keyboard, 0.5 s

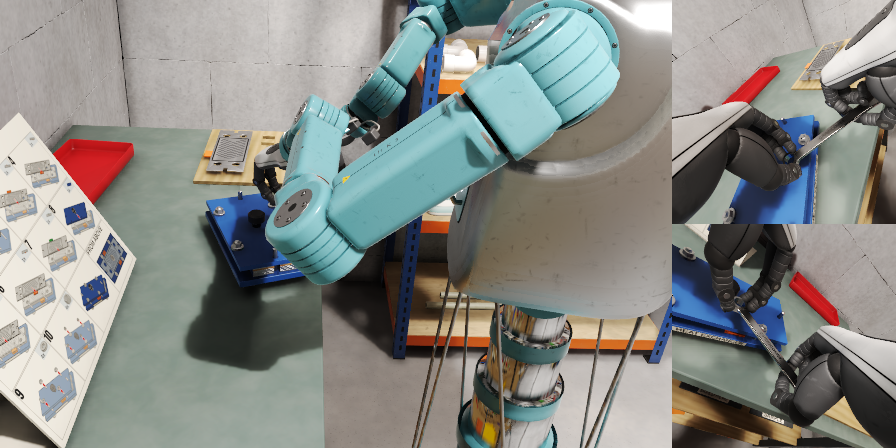R -10 563 1148, 0 100 0, -98 0 21, 0, tips 18 40 106, 19 50 107, 7 45 63. L -68 538 1052, 9 97 21, 84 4 -55, 14, tips 15 -32 124, 23 -61 125, 6 -61 125. Base. Camera 635, 2 49 87, 100 -5 0

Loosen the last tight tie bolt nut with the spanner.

R> d42 r1 s62 e20 L> d14 f3 s36 i1 e20 l1 x14 thumb 0 -2 0
